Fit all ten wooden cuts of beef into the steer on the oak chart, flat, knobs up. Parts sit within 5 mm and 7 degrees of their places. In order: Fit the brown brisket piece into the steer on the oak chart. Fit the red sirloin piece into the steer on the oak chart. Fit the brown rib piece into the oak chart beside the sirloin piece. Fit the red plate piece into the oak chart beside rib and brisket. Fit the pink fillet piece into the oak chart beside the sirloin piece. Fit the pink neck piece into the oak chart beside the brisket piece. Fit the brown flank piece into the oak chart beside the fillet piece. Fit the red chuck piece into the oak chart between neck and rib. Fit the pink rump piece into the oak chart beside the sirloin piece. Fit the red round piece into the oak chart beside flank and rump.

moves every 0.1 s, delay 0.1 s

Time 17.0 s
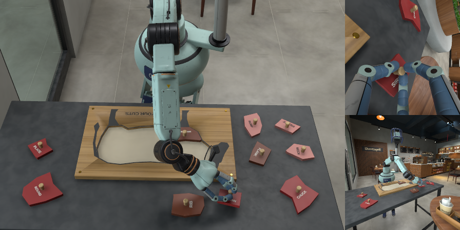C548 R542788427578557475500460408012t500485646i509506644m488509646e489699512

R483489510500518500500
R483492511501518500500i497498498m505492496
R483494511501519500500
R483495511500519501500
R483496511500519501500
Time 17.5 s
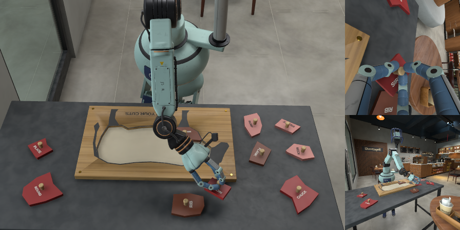C548 R533784432567558452472461413011t500484646i509505644m487508646e487684519

R483497511500519500500
R483497510500519500500
R483497510500519500500
R483498510500519500500
R483499510500519500500
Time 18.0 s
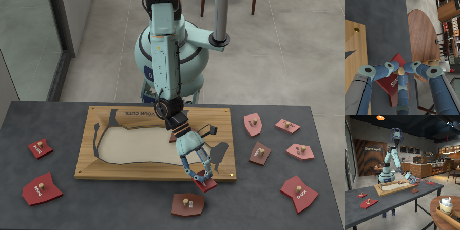C548 R523783438545558432443461428011t500484646i509505644m487508646e488673526

R483499509500519501500
R483499509500520501500i498499499m505491496
R483499510500520500500
R483499510500520500500
R483499509499520500500
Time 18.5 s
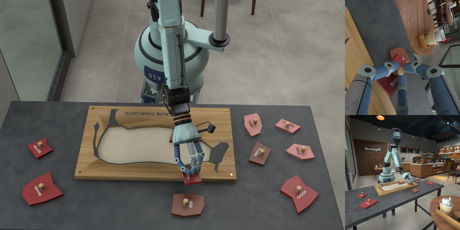C548 R512782443518558421421460453012t500484646i509505644m487507646e492668530

R483499509499520500500
R483500509500520501500
R483500509500520501500
R484500509499520500500
R483500509499520500500
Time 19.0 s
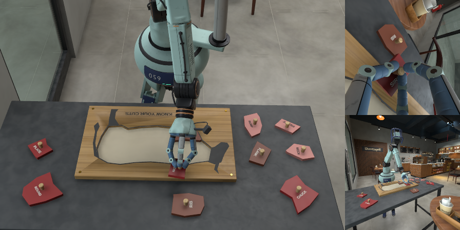C548 R502782448488558420410460484012t500484646i509505644m486507646e497666533

R483500508500520500500i499498500
R483500508500520501500
R484500508499519501500
R483500508499520500500
R483500508499520500500
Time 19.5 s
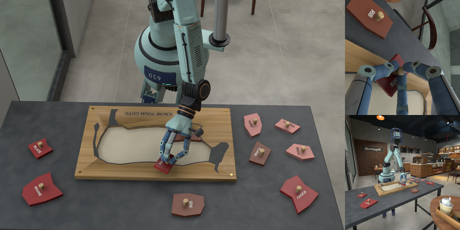C548 R492782454460558429410459517012t500484647i509505644m486507646e501667532

R483500508499520501500
R483501508500520501500
R483501507500519500500
R483501508500519500500
R483501508500520501500
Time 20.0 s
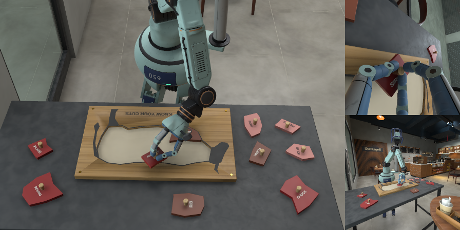C548 R482783459437557448423459548012t500484647i509505644m486507646e504670530

R483502508500519501500
R482502508499519501500
R482502508499519501500
R484504508500518500500
R485504507500517500500
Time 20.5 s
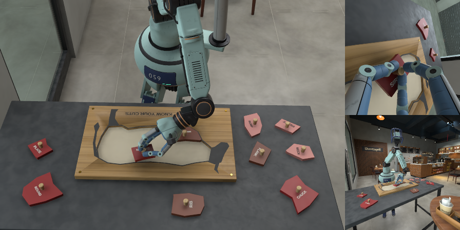C548 R472784464422556473445458573012t500484647i509505644m486507646e503675526

R487505506500514501500
R489505504500511501500
R494507503500506500500
R498508501500503500500
R499506500i499499499m506493497
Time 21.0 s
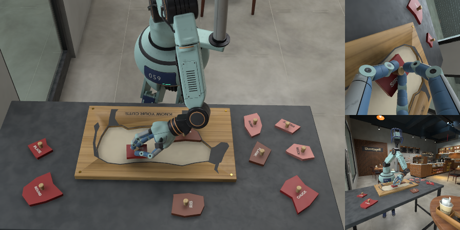C548 R466787467418556490461458582012t500484647i509505644m486507646e502680522

hold
R500500500
hold
R500500500499500499500
R500501501497499498500
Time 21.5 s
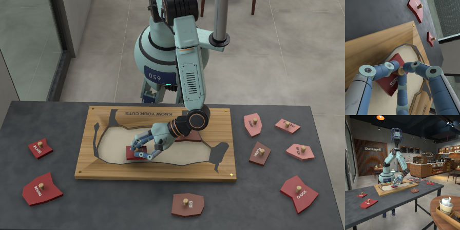C548 R466788467418556490462458582012t500484647i509505644m486507647e502682521

R499502502496498497500
R499503502
R500504501
R501505500
R500505500
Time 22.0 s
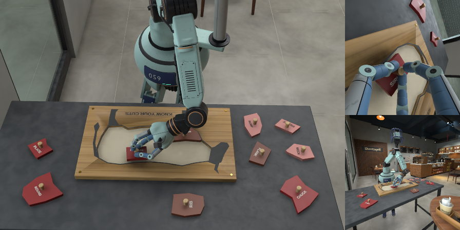C548 R466790468419558487459463583012t500484647i509505644m486507647e501681521

R500505500
R500504499
R500504498
R500504499
R500503499m507492495
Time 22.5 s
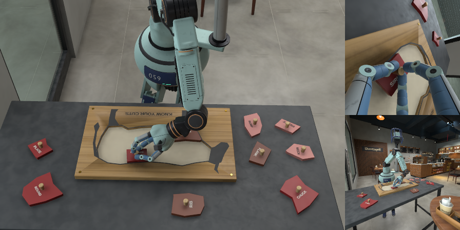C548 R466792467419558487459463583012t500484647i509505644m486507647e501682520

R500502500
hold
hold
hold
Rt500504498i500500499m503496498
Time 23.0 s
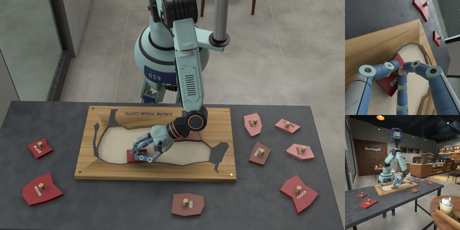C548 R466793467419558487459463583011t500484647i509505644m487507646e502683520

R500499500t500499500i499500500m501500500
Rt500498500i502501500m498501500
R500497500t500496500i504502501m496502500
R500491500t500494500i507504501m494503500
R502485498500499500500i507505502m495503500
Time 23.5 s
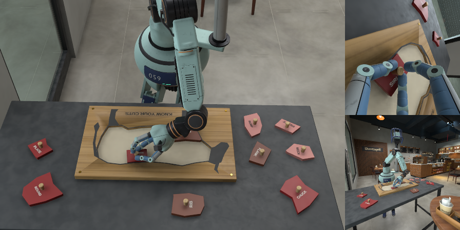C548 R466792467419558487459463583018t500480647i512506644m484509647e501682520

R510483491500495500500t500498500i506504502m497502500
R520485481500491500500i504503501m499501500
R530490471501487500500
R536494465501484500500
R538498463501483501500
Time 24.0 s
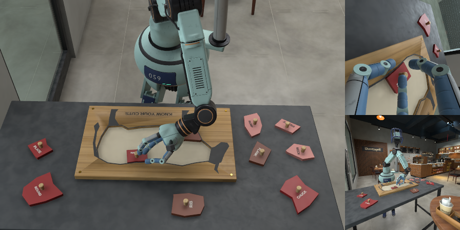C548 R476785457423558475447462575029t500477647i519511646m480511647e504679523

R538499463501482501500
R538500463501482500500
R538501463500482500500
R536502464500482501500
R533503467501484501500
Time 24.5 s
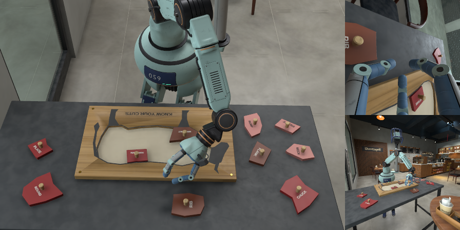C548 R497785436434558452426460554029t500477647i519511646m480512647e512684521

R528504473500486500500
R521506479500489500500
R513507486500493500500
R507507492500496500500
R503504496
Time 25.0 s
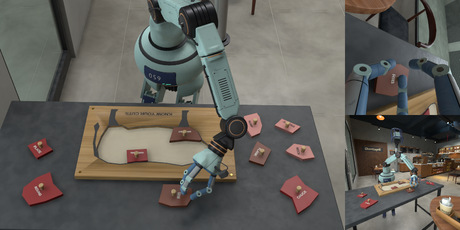C548 R509788424444558441417459538029t500477647i519511646m480512647e516691519

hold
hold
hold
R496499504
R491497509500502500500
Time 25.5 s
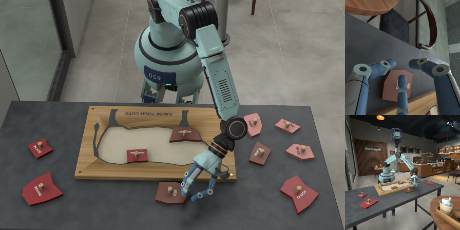C548 R509788424445558440417459537029t500477647i519511646m480512647e516692519

R484497514500504500500
R480499517500504500500
R480501517500504500500
R483501516500504500500
R488502512500503500500
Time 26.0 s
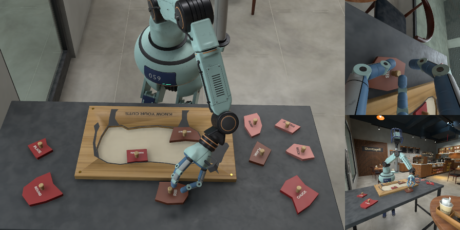C548 R500788432441558444419459542029t500477647i519511646m480512647e513687520

R493502506500502500500
hold
R499501501
hold
hold
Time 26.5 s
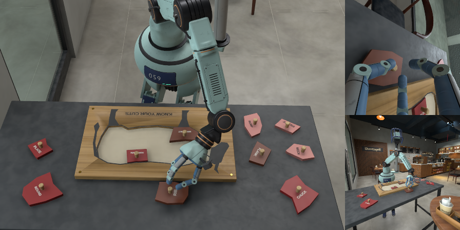C548 R498788435440558445420459544029t500477647i519511646m480512647e512685521

R497503497
R494507495
R494513496500501500500
R496517497
R499514498
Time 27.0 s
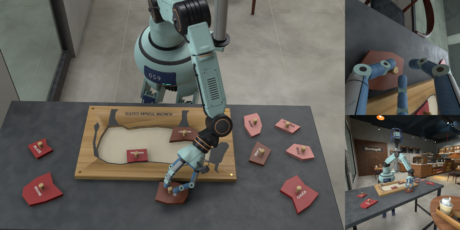C548 R496792433439558446421459545029t500477647i519511646m480512647e511688519

R500509500
R500505500
hold
R500500500
hold
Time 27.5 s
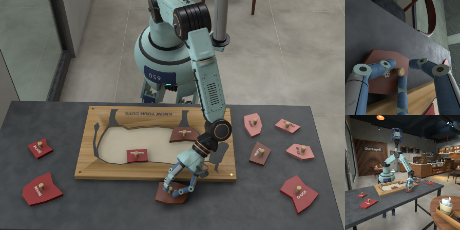C548 R495796433439558446421459545029t500477647i519511646m480512647e511692517

Rt500506500i497498501m505497500
hold
Rt500506500i496498500m505497500
Rt500505500i495497500m505497500
Rt500502499i497498499m503498499
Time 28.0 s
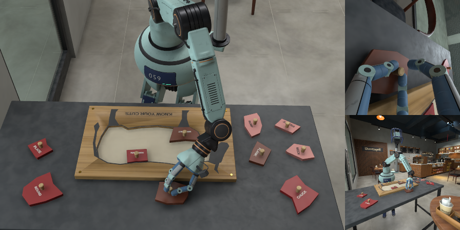C548 R495796433439558446421459545018t500484647i515509647m485509647e511692517

Rt500504497i494497497m507496496
R500499500t500506496i493496495m509495494
R500493500m507495495
R500485501500499500500t500506498m506494497
R498479505500495500500i497499499m505493497
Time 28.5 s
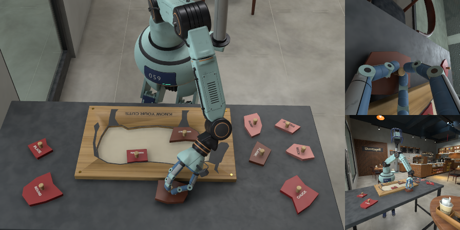C548 R495794433439558445421459545011t500485646i509505643m488509646e511691518

R497477509500490500500t500506498
R495481512500486500500
R495487515500483500500
R495491516500482500500
R494494516500482500500
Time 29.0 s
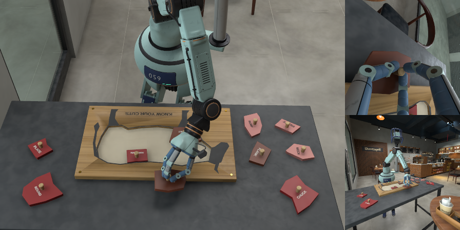C548 R494784439454558432412459525011t500485646i509505644m487509646e505677525

R494496516500481500500i498499499m505492496
R495497515500481499500
R495498515500481499500
R494498516500481500500
R494498515499481500500
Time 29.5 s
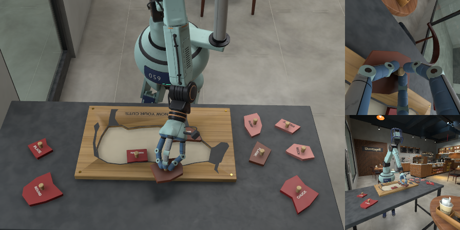C548 R492782447481558421409460493011t500485646i509505644m487508646e495667531

R495499515499481499500
R495500515500481499500
R494500514500481500500
R494500514500481500500
R495500515500481500500t500507497m505492497
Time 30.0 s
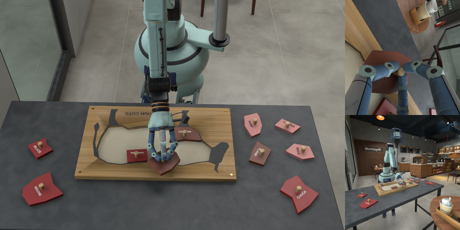C548 R489782456510557419416460462011t500485646i509505644m487508646e483664535

R495500514500481499500
R494501514500481499500
R494502514499481500500
R494502514500481500500
R494502513500480499500
